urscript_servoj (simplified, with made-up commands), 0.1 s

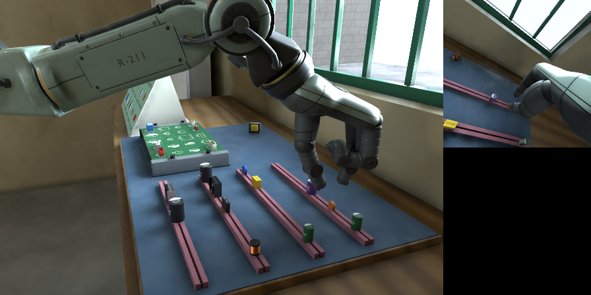R joints 15 32 75 10 -66 -12, 790 -130 81, 9 2 -100, 99 -5 9, 7, tips 20 37 149, 21 74 151, 8 53 89, -13 48 79. Torso joints 696. Base. Camera 551 -527 291, 18 92 -35, 98 -19 -2
servoj([0.2567, 0.5578, 1.3047, 0.1778, -1.1462, -0.2127])
rq_move(239)
set_thumb([0.020, 0.037, 0.149])
set_index([0.021, 0.074, 0.151])
set_middle([0.008, 0.053, 0.089])
set_ring([-0.013, 0.048, 0.079])
set_torso([0.696])
set_base([0.000, 0.000, 0.0000])

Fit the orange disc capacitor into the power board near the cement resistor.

servoj([0.2589, 0.5631, 1.2478, 0.1734, -1.0848, -0.2206])
set_index([0.021, 0.074, 0.150])
set_middle([0.008, 0.052, 0.089])
set_ring([-0.013, 0.049, 0.079])
